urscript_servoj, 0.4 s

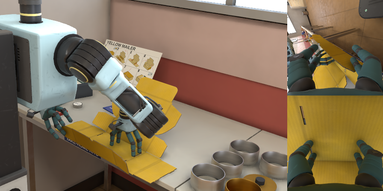R joints 39 22 -68 89 44 -87 -30, 416 -62 795, 0 0 -100, 1 100 0, 104, tips 19 -61 131, 19 60 131, -19 59 131, -19 -59 131. L joints -16 75 -36 121 119 -30 -105, 264 144 855, 8 -82 -56, 11 57 -82, 81, tips 19 49 131, 19 -49 132, -19 -49 132, -19 49 131. Torso joints 759. Base. Camera -592 -978 1520, 72 60 -35, 65 -76 6
servoj([0.6822, 0.3804, -1.1940, 1.5558, 0.7644, -1.5211, -0.5296]) # right
rq_move(17) # right
set_thumb([0.019, -0.061, 0.131]) # right
set_index([0.019, 0.060, 0.131]) # right
set_middle([-0.019, 0.059, 0.131]) # right
set_ring([-0.019, -0.059, 0.131]) # right
servoj([-0.2829, 1.3014, -0.6287, 2.1162, 2.0766, -0.5295, -1.8369]) # left
rq_move(69) # left
set_thumb([0.019, 0.049, 0.131]) # left
set_index([0.019, -0.049, 0.132]) # left
set_middle([-0.019, -0.049, 0.132]) # left
set_ring([-0.019, 0.049, 0.131]) # left
set_torso([0.759])
set_base([0.000, 0.000, 0.0000])

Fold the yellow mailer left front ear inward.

servoj([0.6744, 0.3745, -1.2040, 1.5296, 0.7591, -1.4981, -0.5453]) # right
rq_move(50) # right
set_thumb([0.019, -0.054, 0.133]) # right
set_index([0.019, 0.055, 0.133]) # right
set_middle([-0.019, 0.057, 0.132]) # right
set_ring([-0.019, -0.056, 0.132]) # right
servoj([-0.0709, 1.1562, -0.7106, 2.0625, 1.8587, -0.6217, -1.5839]) # left
set_ring([-0.019, 0.048, 0.131]) # left
set_torso([0.758])
set_base([0.000, 0.000, 0.0001])
